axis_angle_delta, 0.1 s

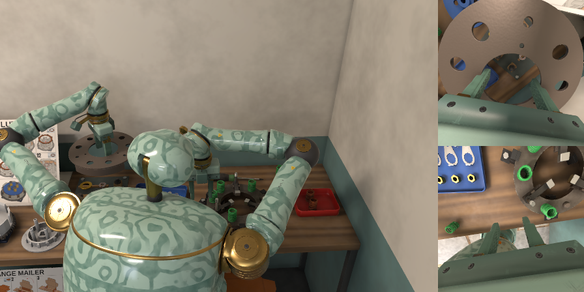R 393 -38 149, 1 -1 -100, 40 -92 1, 44. L 472 338 188, 0 0 -100, 64 77 0, 77. Base. Camera -564 -351 991, 81 22 -55, 27 -96 2

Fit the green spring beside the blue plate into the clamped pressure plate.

right position: -3.3 5.6 -0.1; rotation: 0.57 0.59 0.57 0.9
left position: -0.1 -0.1 0.5; rotation: 0.50 -0.80 -0.33 0.1; gripper: 11.0
base: 0.0 0.0 0.0
